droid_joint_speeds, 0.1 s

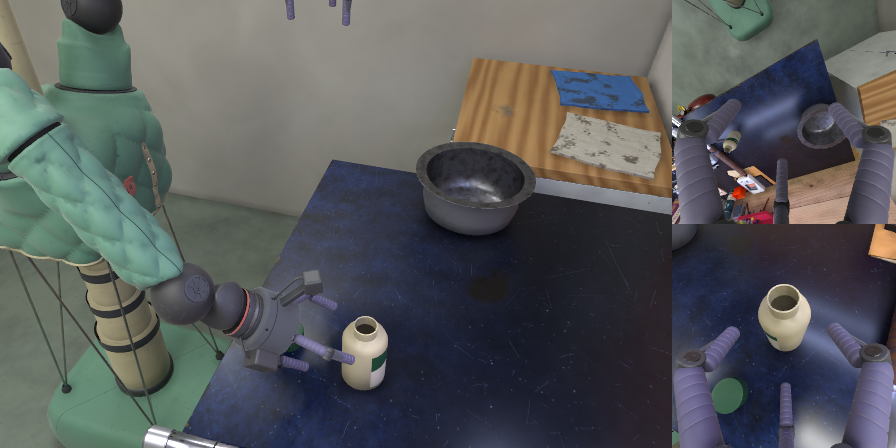R joints 26 33 39 62 69 27 27, 703 -311 987, 66 39 -65, 72 -59 38, 102. L joints -15 25 1 81 -20 79 20, 554 139 1304, 0 0 -100, 0 100 0, 102. Torso joints 354. Camera 848 -783 1628, -22 74 -64, 96 28 0

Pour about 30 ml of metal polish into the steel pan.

[-0.06, 0.28, -0.09, -0.20, -0.01, -0.04, 0.05, 0.00, 0.00, -0.01, 0.00, 0.01, 0.00, 0.00, 0.00, 0.00, 0.000]
